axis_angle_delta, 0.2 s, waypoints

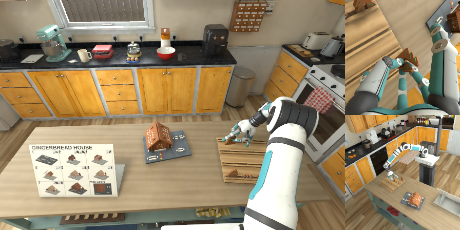R 638 -207 1018, 3 45 -89, 100 6 6, 3, tips 0 -9 146, 90 -29 145, 6 8 146, -5 7 146, -92 -29 144. Base. Camera 26 182 1795, 73 -2 -68, -3 -100 0

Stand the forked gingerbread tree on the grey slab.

position: 5.3 8.8 0.0; rotation: 0.51 -0.67 0.54 0.2; gripper: 1.5; thumb: 0.0 2.5 -2.0; index: 0.0 0.0 0.0; middle: -1.4 -1.9 -1.7; ring: 1.6 -2.1 -1.9; little: 0.2 0.0 0.0
base: 0.0 0.0 0.0
